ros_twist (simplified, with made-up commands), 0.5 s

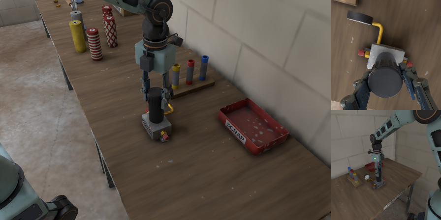R 504 -73 144, 0 0 -100, 20 -98 0, 53. Base. Camera 85 -510 662, 53 50 -68, 70 -72 2

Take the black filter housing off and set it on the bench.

twist: {linear: {x: 0.001, y: -0.001, z: 0.003}, angular: {x: 0.01, y: 0.01, z: 2.04}}
gripper: {position: 0.036}
cmd_vel: {linear: {x: 0.000, y: 0.000}, angular: {z: 0.000}}
